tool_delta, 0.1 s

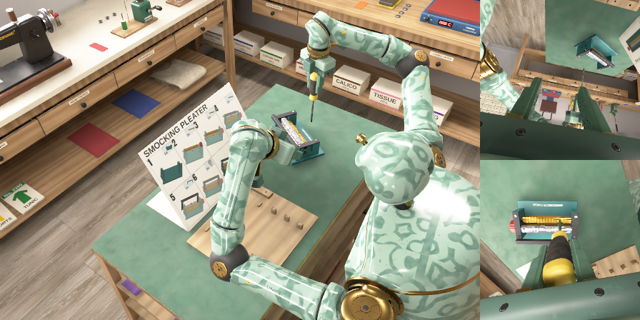R 213 817 1129, 0 100 1, 59 1 -81, 29. L 92 734 752, 46 69 56, -77 0 63, 50. Base. Camera 1097, -3 71 70, 100 4 0

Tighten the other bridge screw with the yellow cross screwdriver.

R495518498499500446471 L500500500500500500500 B500500500
